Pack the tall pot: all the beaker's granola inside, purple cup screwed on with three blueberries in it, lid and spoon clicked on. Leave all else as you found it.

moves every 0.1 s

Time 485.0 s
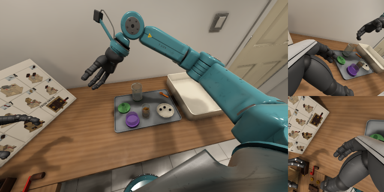C548 R453553315440524424474585546067t515506625i521588626m504589625e554550328 L413570276594535500504488401083t515502625i521404625m504404625e378565182 E476547

R512499511467514511500i500501500 L535509544503505480500
R515498514463517513500 L541512550503505480500
R517498516460519513500 L544515553502505482500
R517497516459519513500 L544518552501504486500
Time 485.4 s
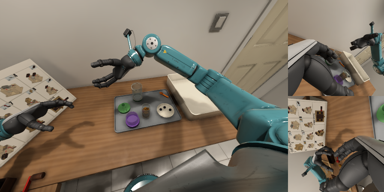C548 R458550322423475441465593506069t515505625i521589626m504589625e567565323 L429574296599507492493492401084t515502624i521404625m504404625e385585205 E476547

R517499516459518512500 L542521551500502491500
R518501516459518512500 L540524551500499496500
R519503516459518512500 L539527550500497500500e527509543
R520505517459517512500 L537529549500495504500
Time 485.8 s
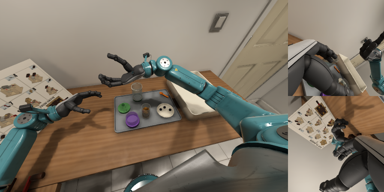C548 R465549331421440490446576465069t515505625i521589626m504589625e580578313 L446583318600498491491492401084t515502624i521404625m504404625e398593226 E476547

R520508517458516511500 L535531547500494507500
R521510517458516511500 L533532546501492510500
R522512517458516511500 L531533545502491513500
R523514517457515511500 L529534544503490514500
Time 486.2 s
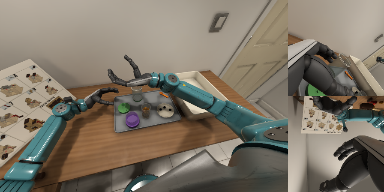C548 R475553340435440547426537444069t515505625i521589626m504589625e588586302 L460597338599510500501493400084t515502624i521404625m504404625e410593242 E476547

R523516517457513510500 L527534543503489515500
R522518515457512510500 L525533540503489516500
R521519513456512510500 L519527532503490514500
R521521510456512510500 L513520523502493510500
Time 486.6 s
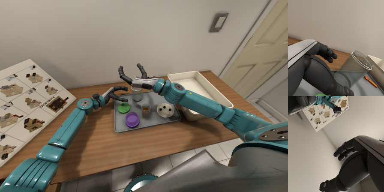C548 R485562348454476585414490450069t515505625i521589626m504589625e595588296 L471610354595529514515498401084t515502624i521404625m504404625e422591252 E476547

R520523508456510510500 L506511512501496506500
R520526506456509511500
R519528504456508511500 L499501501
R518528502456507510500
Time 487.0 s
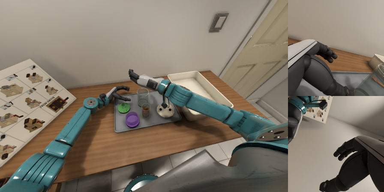C548 R494575351465529589413454482069t515505625i521589626m504589625e599587293 L473613358592534517518500402084t515502624i521404625m504404625e424590255 E476547

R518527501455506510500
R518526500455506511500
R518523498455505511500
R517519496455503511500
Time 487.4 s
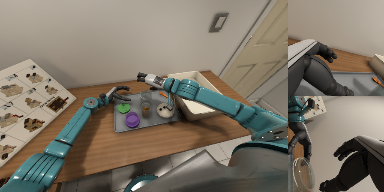C548 R501587350464574557421443524069t515505625i521589626m504589625e605579294 L473613358592534517518500402084t515502624i521404625m504404625e424590255 E476547

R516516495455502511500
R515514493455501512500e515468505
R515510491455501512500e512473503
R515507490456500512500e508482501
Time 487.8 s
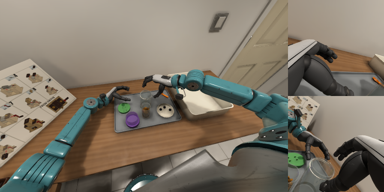C548 R507594345451587503431459559069t515505625i521589626m504589625e612566296 L473613358592534517518500402084t515502624i521404625m504404625e424590255 E476547

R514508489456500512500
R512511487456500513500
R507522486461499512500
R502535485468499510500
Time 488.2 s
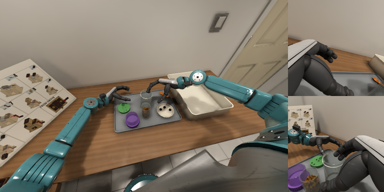C548 R512598338438564455435490575069t515505625i521589626m505589625e611568295 L473613358592534517518500402084t515502624i521404625m504404625e424590255 E476547

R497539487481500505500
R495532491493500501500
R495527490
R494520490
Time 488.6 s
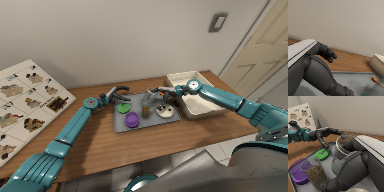C548 R512610335436555447435498576070t515505625i519590625m505590625e608576292 L472613358592534517518500402084t515502624i521404625m504404625e424590255 E476547

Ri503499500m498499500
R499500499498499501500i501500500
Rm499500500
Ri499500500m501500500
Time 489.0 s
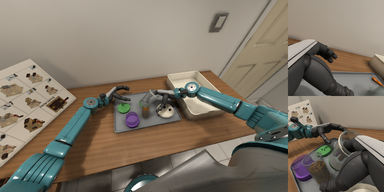C548 R511611334436553445435500576070t515505625i522589626m503589625e608578292 L473613358592534517518500402084t515502624i521404625m504404625e424590255 E476547

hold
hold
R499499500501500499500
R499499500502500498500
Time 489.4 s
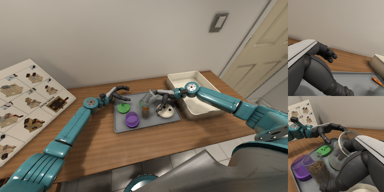C548 R511611334436553445435500576070t515505625i521589626m504589625e608577292 L473613358592534517518500402084t515502624i521404625m504404625e424590255 E476547

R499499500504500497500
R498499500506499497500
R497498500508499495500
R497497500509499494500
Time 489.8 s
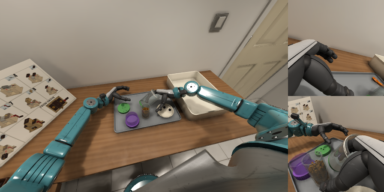C548 R510611334439561449434497575069t515505625i521589626m504589625e608575293 L473613358592534517518500402084t515502624i521404625m504404625e424590255 E476547

R497497500511498493500
R496498499513498492500 L500500499t500502500i500499500m500499500
R495497499514497491500 L502500498500503501500
R494497499514496490500 L503500496500507502500t500501500m500499500
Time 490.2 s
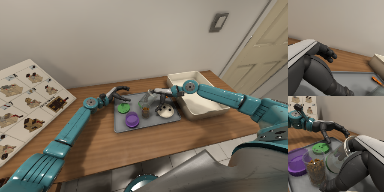C548 R509610334449576460431491572069t515505625i521589626m504589625e609571296 L473613357592535516517500401086t515504624i521403625m504403625e424590255 E476547

R494497499514496489500 L504499495500510503500
R494497499515496490500 L504500494500511503500
R494497499515495490500 L505500493500511503500
R494498499514494490500 L505500493501511503500
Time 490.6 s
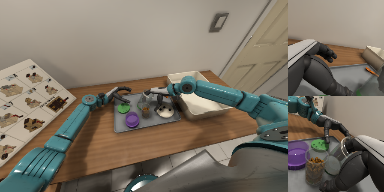C548 R507610334463589475425487565069t515505625i521589626m504589625e607570299 L475613354592539502502501400086t515504624i521403625m504403625e425586258 E476547

R494497499513494490500 L505499493501511503500
R494498499511495491500 L505499493500511503500e501485511
R495498499510495492500 L505499493500511503500e502483513
R496499499509495492500 L505500493500511503500e505482514
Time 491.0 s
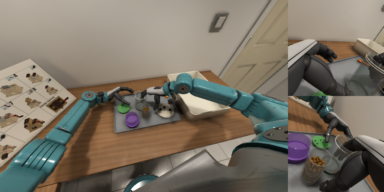C548 R505609335477597488418487556069t515505625i521589626m504589625e604572301 L477613351590542488486501401086t515504624i521403625m504403625e426581263 E476547

R497499499507496493500 L506500493500511503500e509481514
R496499499506497495500 L505500494500511503500e513479515
R497499499504497497500 L505500495500509503500e517479516
R499500500502498498500 L504500496500507502500e519480513
